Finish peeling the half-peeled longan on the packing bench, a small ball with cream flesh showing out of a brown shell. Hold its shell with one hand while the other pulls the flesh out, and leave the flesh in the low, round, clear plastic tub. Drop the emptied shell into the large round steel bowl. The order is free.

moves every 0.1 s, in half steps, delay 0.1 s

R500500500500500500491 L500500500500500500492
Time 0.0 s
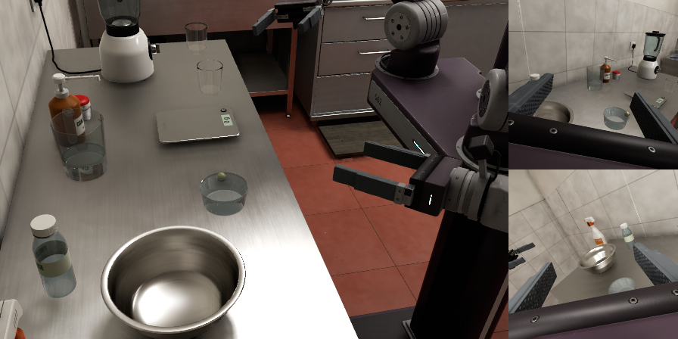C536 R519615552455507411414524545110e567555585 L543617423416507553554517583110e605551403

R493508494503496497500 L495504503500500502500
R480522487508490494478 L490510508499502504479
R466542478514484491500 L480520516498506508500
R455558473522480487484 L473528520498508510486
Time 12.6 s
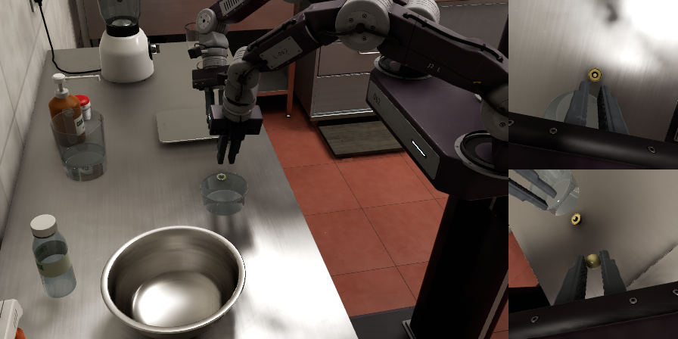C536 R483678542507579439407527524020e529589565 L490678507484597519596511525015e553580474

hold
L502498499500500500500
hold
hold
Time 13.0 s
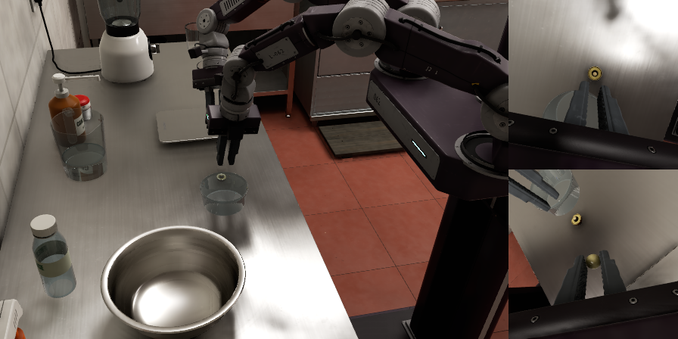C536 R484677542507579439407527524020e529589565 L490679507486598517596509525015e552582475

L501504504498500500500
L500512510
L498520516497500497500
L496528518495498497500
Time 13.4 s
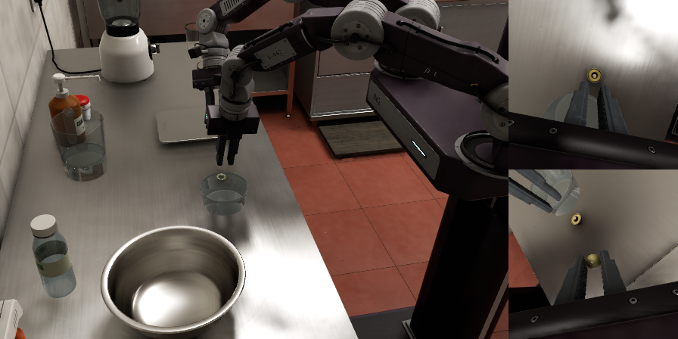C536 R484677542507579439407527524020e529589565 L489680508487598516596509525015e552584476

L497534514495498497500
L496536509497500497500
L497536505498500500500
L500536502498500500500
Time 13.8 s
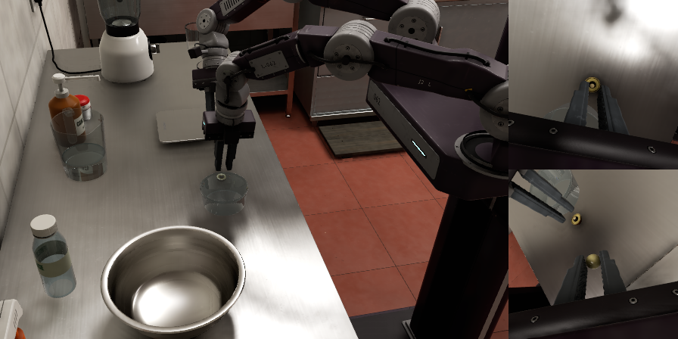C536 R484678542507579439407527524020e529589565 L488687511490599512597507525015e550597479

L502526500
L502514499
hold
L502500499
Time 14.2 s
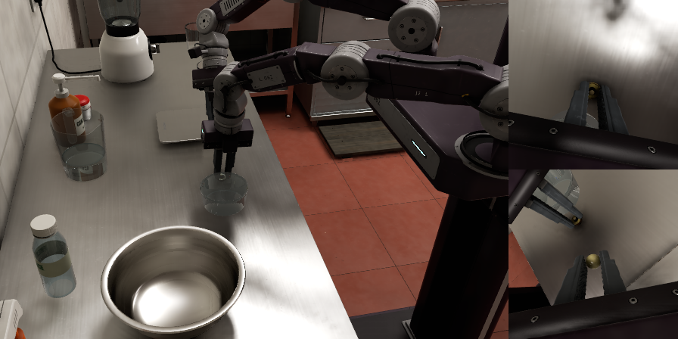C536 R484677542507579439407527524020e529589565 L488693512490599511597507525015e550606479

hold
hold
hold
hold
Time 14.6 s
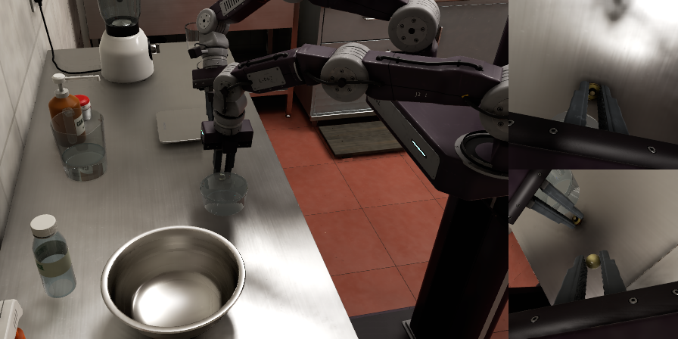C536 R484677542507579439407528524020e529589565 L487693512490599511597507525015e550606479

hold
L505496495
hold
hold
hold
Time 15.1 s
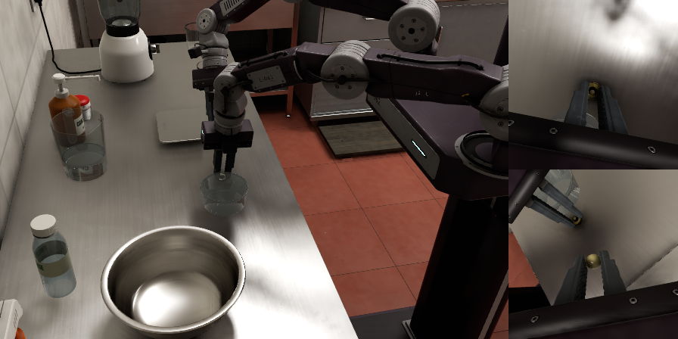C536 R484677542507579439407527524020e529589565 L487693512490599511597507525015e550605479

L504498499500500500497
hold
hold
L505498497500500502497
hold
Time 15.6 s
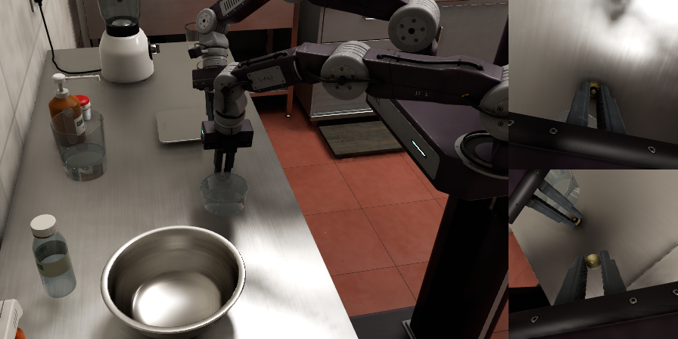C536 R484678542507579439407528524020e529589565 L487693512490599511597507525010e550605479

L505498497500500500500
hold
hold
L502500499500500500496
